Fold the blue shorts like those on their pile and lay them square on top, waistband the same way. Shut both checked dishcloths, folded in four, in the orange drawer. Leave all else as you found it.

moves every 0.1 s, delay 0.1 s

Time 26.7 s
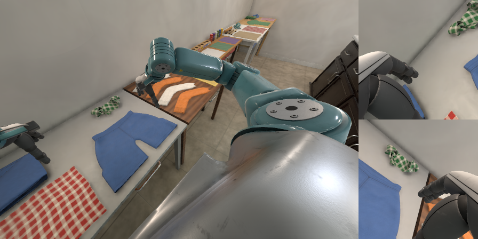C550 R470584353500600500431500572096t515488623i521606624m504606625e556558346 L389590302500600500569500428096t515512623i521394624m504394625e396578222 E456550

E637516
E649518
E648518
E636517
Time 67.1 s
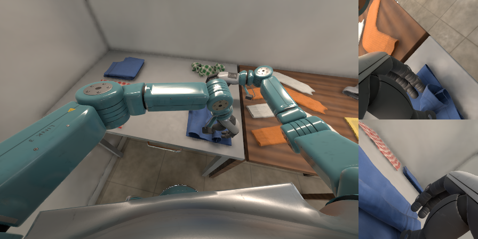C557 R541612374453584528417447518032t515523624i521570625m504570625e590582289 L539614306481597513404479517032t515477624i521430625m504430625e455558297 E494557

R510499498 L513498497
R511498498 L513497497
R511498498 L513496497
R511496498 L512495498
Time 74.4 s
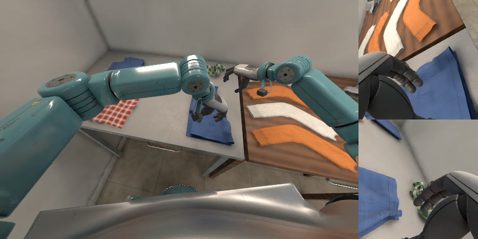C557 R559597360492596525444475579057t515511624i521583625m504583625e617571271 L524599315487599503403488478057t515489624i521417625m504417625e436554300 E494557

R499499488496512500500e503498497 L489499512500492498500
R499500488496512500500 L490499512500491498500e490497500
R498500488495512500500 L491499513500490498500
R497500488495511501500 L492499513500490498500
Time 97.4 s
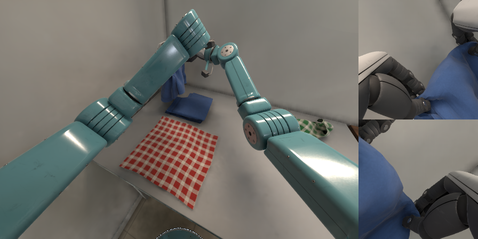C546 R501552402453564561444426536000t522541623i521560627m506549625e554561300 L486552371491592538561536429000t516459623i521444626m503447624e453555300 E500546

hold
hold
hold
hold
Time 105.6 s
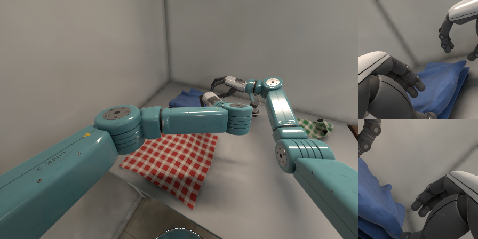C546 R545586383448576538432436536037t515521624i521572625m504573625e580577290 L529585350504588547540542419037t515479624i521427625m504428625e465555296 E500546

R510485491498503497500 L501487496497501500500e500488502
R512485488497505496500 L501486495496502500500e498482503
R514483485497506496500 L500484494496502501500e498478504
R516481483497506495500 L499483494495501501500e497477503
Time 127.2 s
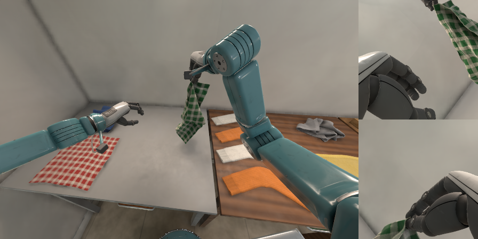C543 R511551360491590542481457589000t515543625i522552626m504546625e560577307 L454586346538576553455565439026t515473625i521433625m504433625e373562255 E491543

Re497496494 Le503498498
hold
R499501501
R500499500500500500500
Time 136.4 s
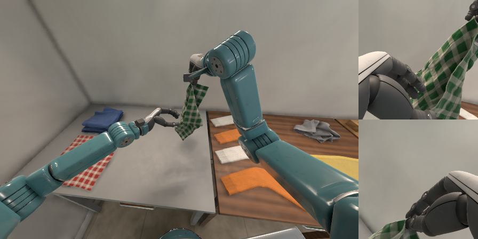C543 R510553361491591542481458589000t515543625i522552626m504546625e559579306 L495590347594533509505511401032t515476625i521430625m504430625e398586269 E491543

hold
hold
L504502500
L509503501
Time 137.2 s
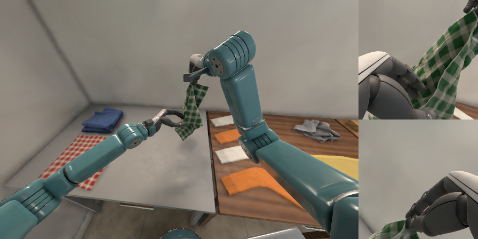C543 R510553361491591542481458589000t515543625i522552626m504546625e559579306 L502592348595531510507509401032t515476625i521430625m504430625e406592270 E491543

L513504501
L510504501
L506502501
hold
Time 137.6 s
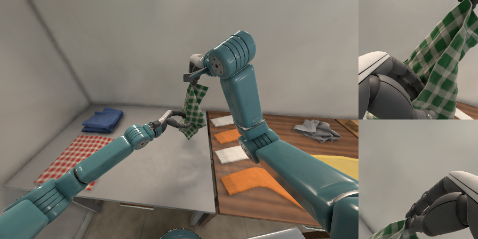C543 R510553361491591542481458589000t515543625i522552626m504546625e559579306 L506594348595531510507509401032t515476625i521430625m504430625e410593270 E491543

hold
hold
hold
hold
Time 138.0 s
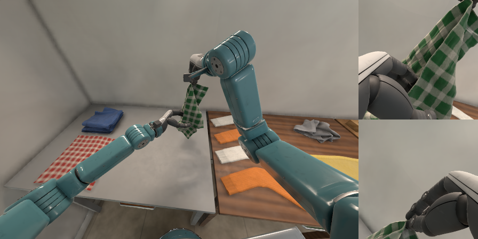C543 R510553361491591542481458589000t515543625i522552626m504546625e559579306 L506594349594531510507509401032t515476625i521430625m504430625e410593270 E491543

hold
hold
hold
hold
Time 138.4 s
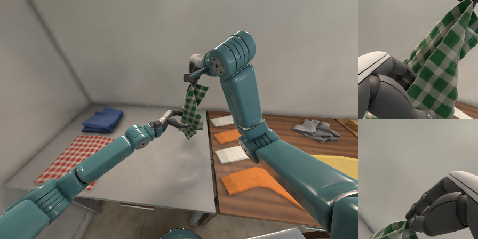C543 R510553361491591542481458589000t515543625i522552626m504546625e559579306 L506594348595531510507509401032t515476625i521430625m504430625e410593270 E491543

hold
hold
hold
hold
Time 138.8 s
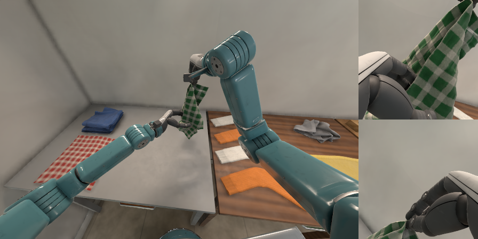C543 R510553361491591542481458589000t515543625i522552626m504546625e559579306 L506594348595531510507509401032t515476625i521430625m504430625e410593270 E491543

hold
hold
hold
hold
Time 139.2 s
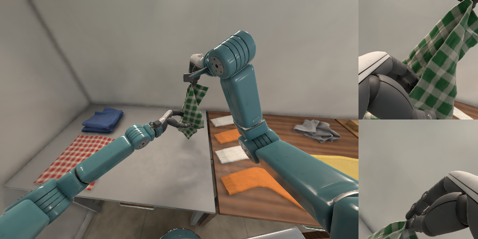C543 R510553361491591542481458589000t515543625i522552626m504546625e559579306 L506594348594531510507509401032t515476625i521430625m504430625e410593270 E491543

hold
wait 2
Lt500496500i500501500m500502500
Lt500493500i500504500m500505500
hold
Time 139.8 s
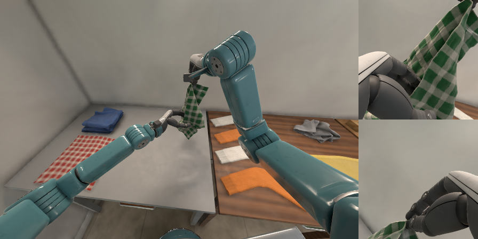C543 R510553361491591542481458589000t515543625i522552626m504546625e559579306 L506594348595531510507509401027t515474625i521431625m504432625e410593270 E491543

Lt500494500i500504500m500505500
Lt500495500i500504500m500505500
Lt500495500i500504500m500505500
Lt500495500i500504500m500505500
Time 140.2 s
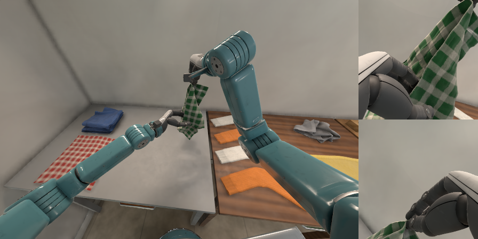C543 R510553361491591542481458589000t515543625i522552626m504546625e559579306 L506594348595531510507509401015t515467625i521436625m504438625e410593270 E491543

Lt500495500i500505500m500505500
Lt500495500m500505500
Lt500495500i500505500m500505500
Lt500495500i500505500m500505500
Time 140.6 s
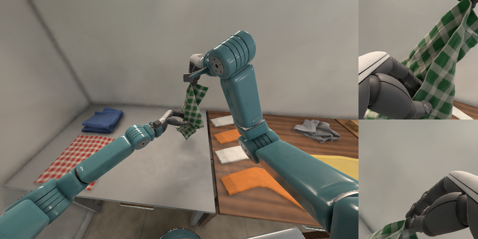C543 R510553361491591542481458589000t515543625i522552626m504546625e559579306 L506594348595531510507509401004t515461625i521441625m504444625e410593270 E491543

Lt500494500i500505500m500505500
Lt500494500i500505500m500505500
Li500506500m500505500
L499500500t500494499i500507499m500506499
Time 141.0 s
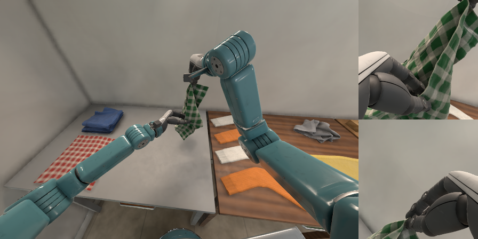C543 R510553361491591542481458589000t515543625i522552626m504546625e559579306 L506594348595531510507509401000t515459626i522445626m504448626e410593270 E491543

L499499500i500508498m500506499
L499499499t501487496i499507497m501504497
Lt503472489i498516493m501509495
L499500500t505459480i497524488m502513492
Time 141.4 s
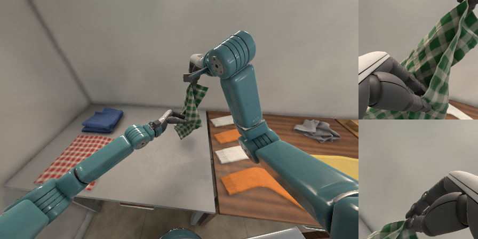C543 R510553361491591542481458589000t515543625i522552626m504546625e559579306 L506593348595531510507509401000t514458626i522448626m504449626e410593270 E491543

Lt506456476i496527486m501515491
L499500500
L498500500
Lt507459477
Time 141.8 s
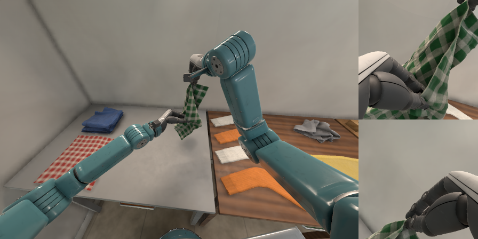C543 R510553361491591542481458589000t515543625i522552626m504546625e559579306 L505593348595531510507509401000t514455625i522448626m505449626e410593270 E491543

hold
L500499500
hold
hold
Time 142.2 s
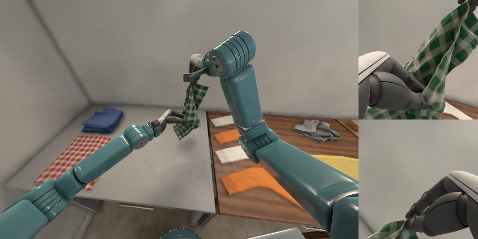C543 R510553361491591542481458589000t515543625i522552626m504546625e559579306 L505593348595531510507509401000t514454625i522448626m505448626e409593270 E491543

hold
hold
L499500500
hold
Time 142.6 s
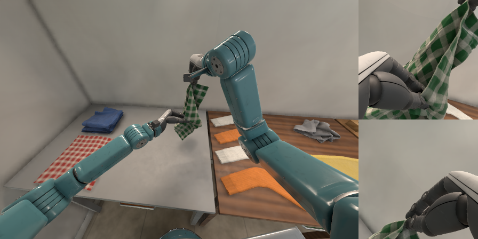C543 R510553361491591542481458589000t515543625i522552626m504546625e559579306 L505593348595531510507509401000t514454625i522448626m505448626e409593270 E491543

R499500499 L497500500501500501500
R498501498e504498501 L494500499502500503500
R498501498501501500500e507497501 L491499498502499505500
R498501498e507497501 L490499498503499506500
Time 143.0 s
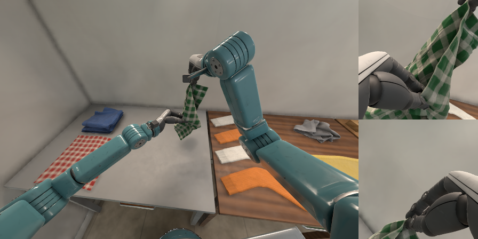C543 R510553360492590542482457588000t515543625i522552626m504546625e560578306 L503593348593535511507511401000t514454625i522448626m505448626e407592270 E491543

R497502497501501500500e504499500 L489499499503499506500
R497503496501501500500 L488499499504499507500
R497503496501502500500 L486498499504499508500
R497502496501502501500 L485498498504500508500
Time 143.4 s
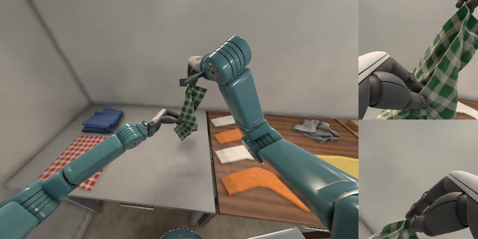C543 R509554359492590544484456588000t515543625i522552626m504546625e561579306 L497593348589543514508517402000t514454625i522448626m505448626e403591269 E491543

R497502496 L484497498504499508500
R497503496501501500500 L483496499504499508500e485490499
R497503496502502500500 L482495500504499508500e484487500
R496503496502502500500 L481495500505499509500
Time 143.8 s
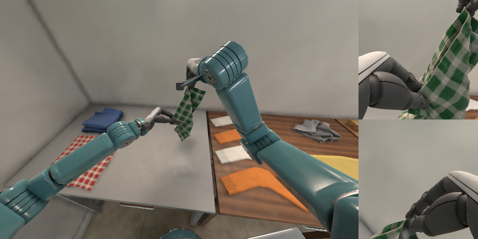C543 R508555357493589546486454588000t515543625i522552626m504546625e560580306 L490592347583552518506524403000t514454625i522448626m505448626e397586268 E491543

R496503496501502500500 L480493500505499509500
R496503495501502500500 L479492500505499510500
R496503495502502500500 L479490501505499510500
R496503495502502500500 L479490501505499510500
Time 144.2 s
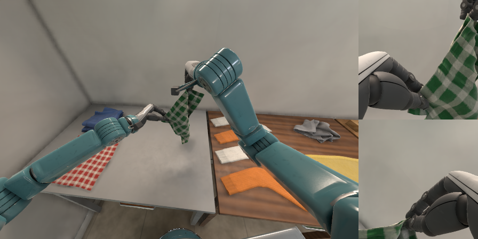C543 R506556356494588547488452587000t515543625i522552626m504546625e559581305 L482589348576561523504531405000t514454625i522448626m505448626e392583267 E491543

R496503495501502500500 L479488501505499510500
R496503495501502500500 L479487502505499510500
R496503495502502500500 L480486502505499510500
R497504495502502500500e503499501 L481486502505499510500
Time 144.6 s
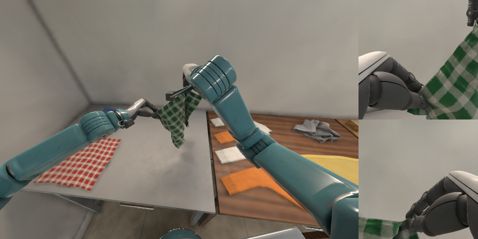C543 R504558354495586550491450586000t515543625i522552626m504546625e558582304 L472584349565570530500539408000t514454625i522448626m505448626e385574266 E491543

R496504495501502500500e505496502 L483484502505499510500
R496503496501502501500e504496502 L484484503505499510500
R496502496502502501500e501499501 L486483503505499510500
R497503495 L487484502505499509500
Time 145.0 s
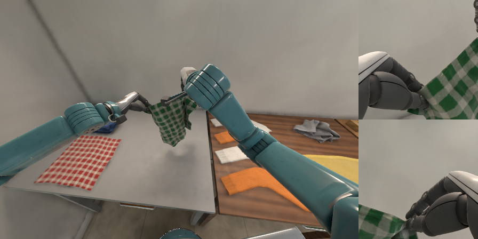C543 R503559352496585552494448585000t515543625i522552626m504546625e559581305 L464577350553576536496546411000t514454625i522448626m505448626e382568266 E491543

R496503495501501500500 L488485502505499509500
R496503495501502500500 L489486502505499509500
R497503496502502500500 L491486502505499509500
R497503496502502500500 L493487501504499509500
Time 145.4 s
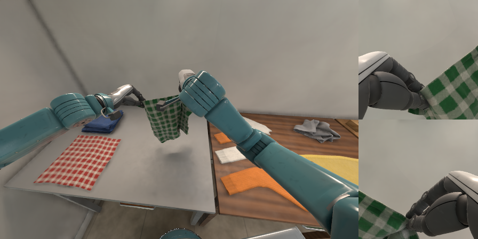C543 R501560350498584554496446584000t515543625i522552626m504546625e558582305 L459571351543580543491551415000t514454625i522448626m505448626e380563266 E491543

R497503497 L493488501504499508500
R497503496501501500500 L493489501504499508500e498489501
R497503496501502500500 L494490501504499508500e497488501
R498502497 L495490500504499507500e499491502
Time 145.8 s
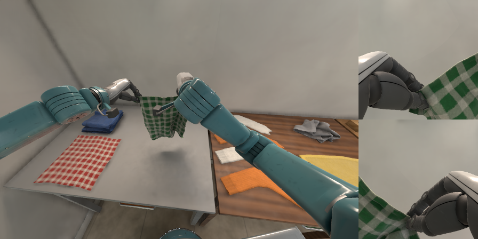C543 R500561348498583556497444583000t515543625i522552626m504546625e557583304 L457567351533581547486554417000t514454625i522448626m505448626e379560266 E491543

R498502498501501500500 L496492500504499506500
R498502497501501500500 L496493500503499506500
R498502497501501500500 L496494500503499506500
R499501498501501500500 L497494500503499505500
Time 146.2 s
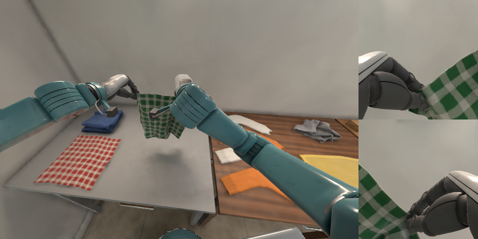C543 R499562347499582557499443582000t515543625i522552626m504546625e555583304 L455563351524582552481557420000t514454625i522448626m505448626e379556267 E491543

R499501499
hold
R501500500
hold
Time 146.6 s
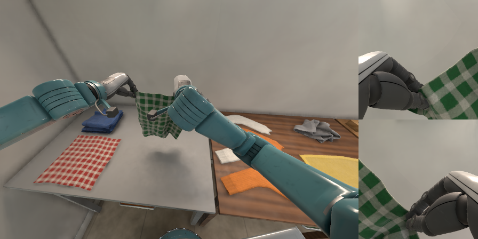C543 R498562347500582557499443582000t515543625i522552626m504546625e555583304 L454562351522581554480558421000t514454625i522448626m505448626e379556267 E491543

hold
hold
hold
hold
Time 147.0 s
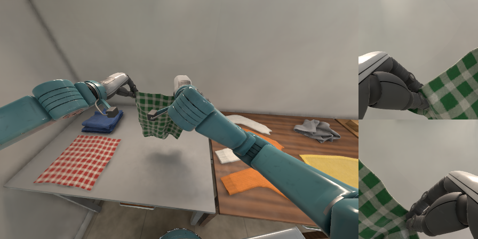C543 R498562347500582557499443582000t515543625i522552626m504546625e555583304 L454562351522581554480558421000t514454625i522448626m505448626e379556267 E491543

hold
hold
hold
hold
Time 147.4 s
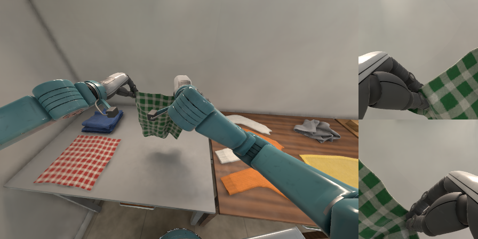C543 R498562347500582557499443582000t515543625i522552626m504546625e555583304 L454562351522581554480558421000t514454625i522448626m505448626e379556267 E491543

hold
hold
hold
hold
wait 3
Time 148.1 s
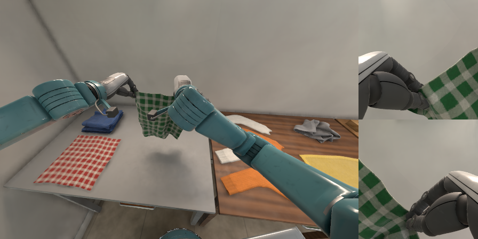C543 R498562347500582557499443582000t515543625i522552626m504546625e555583304 L454562351522581554480558421000t514454625i522448626m505448626e379556267 E491543

hold
R502500507 L500500507
R503500514 L500499514
R504500520501500500500 L501499520501500500500
R504499523 L501500523
